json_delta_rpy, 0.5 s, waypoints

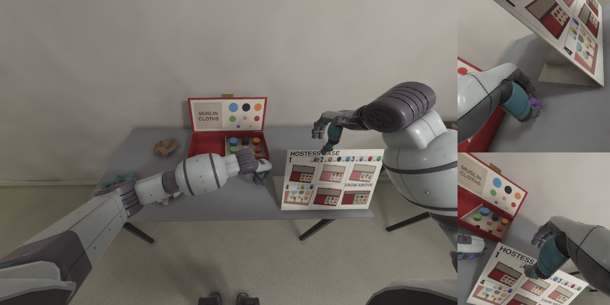R 541 -346 333, 3 0 -100, 100 -6 3, 59, tips 21 18 153, 30 98 155, 5 98 155. L 556 -161 52, 0 0 -100, -68 73 0, 23, tips 22 -35 153, 30 -80 154, 6 -78 155. Base. Head 0 48. Camera 127 0 732, 67 0 -74, 0 -100 0

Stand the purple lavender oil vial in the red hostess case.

{"right": {"position": {"x": -0.1, "y": 0.0, "z": 0.4}, "rotation": {"roll": -0.6, "pitch": 0.1, "yaw": -0.1}, "grip": 0.51, "thumb": {"thumb_x": 0.0, "thumb_y": 0.1, "thumb_z": 0.0}, "index": {"index_x": -0.1, "index_y": 0.4, "index_z": 0.0}}, "left": {"rotation": {"roll": -0.4, "pitch": -0.1, "yaw": -0.7}, "grip": 0.08, "thumb": {"thumb_x": -0.1, "thumb_y": -6.8, "thumb_z": 0.0}, "index": {"index_x": 0.0, "index_y": 7.5, "index_z": 0.0}, "middle": {"middle_x": 0.0, "middle_y": 9.6, "middle_z": 0.1}}, "base": {"forward": 0.2, "left": 0.1, "turn_left": 0.0}, "head": {"pan": 0.1, "tilt": 0.0}}
